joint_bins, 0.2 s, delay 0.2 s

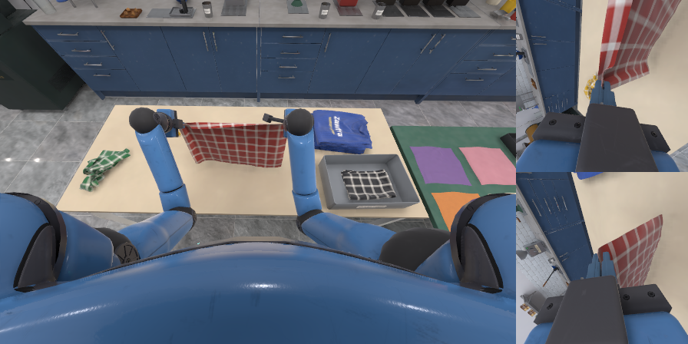R joints -16 17 123 -11 -99 101, 592 -117 342, 67 -1 -74, -74 1 -67, 6. L joints 16 18 119 11 -98 -102, 601 323 327, 65 -1 -76, -76 1 -65, 3. Torso joints 760. Base. Head 0 62. Camera 96 0 867, 47 0 -88, 0 -100 0

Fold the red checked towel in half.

131 145 110 130 129 126 0 125 145 110 126 130 130 13 128 128 128 128 128 128
